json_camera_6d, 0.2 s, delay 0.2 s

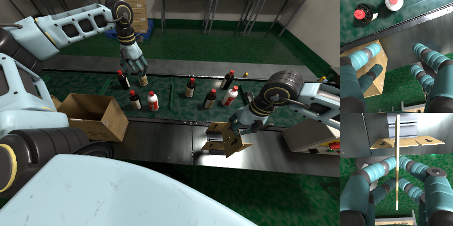R 274 63 458, 2 56 83, 99 8 -8, 0, tips 19 -5 130, 19 8 131, -19 8 130, -19 -6 130. L -158 -193 537, 0 56 83, 91 35 -24, 44, tips 19 30 131, 19 -30 131, -19 -30 131, -19 30 131. Base. Head 25 56. Camera 1481, 0 -56 -83
{"right": {"position": [0.274, 0.063, 0.458], "rotation": [0.108, -0.826, 0.554, 0.994, 0.078, -0.077], "gripper": 0.000, "thumb": [0.019, -0.005, 0.130], "index": [0.019, 0.008, 0.131], "middle": [-0.019, 0.008, 0.130], "ring": [-0.019, -0.006, 0.130]}, "left": {"position": [-0.158, -0.193, 0.537], "rotation": [0.421, -0.752, 0.507, 0.907, 0.349, -0.236], "gripper": 0.044, "thumb": [0.019, 0.030, 0.131], "index": [0.019, -0.030, 0.131], "middle": [-0.019, -0.030, 0.131], "ring": [-0.019, 0.030, 0.131]}, "base": [0.000, 0.000, 0.000], "head": [0.435, 0.976]}

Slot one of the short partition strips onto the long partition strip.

{"right": {"position": [0.272, 0.066, 0.459], "rotation": [0.051, -0.828, 0.558, 0.998, 0.030, -0.047], "gripper": 0.000, "thumb": [0.019, 0.009, 0.123], "index": [0.019, -0.015, 0.118], "middle": [-0.019, -0.014, 0.119], "ring": [-0.019, 0.014, 0.118]}, "left": {"position": [-0.158, -0.193, 0.537], "rotation": [0.421, -0.753, 0.506, 0.907, 0.349, -0.236], "gripper": 0.044, "thumb": [0.019, 0.030, 0.130], "index": [0.019, -0.030, 0.131], "middle": [-0.019, -0.030, 0.131], "ring": [-0.019, 0.030, 0.131]}, "base": [0.000, 0.000, 0.000], "head": [0.434, 0.976]}
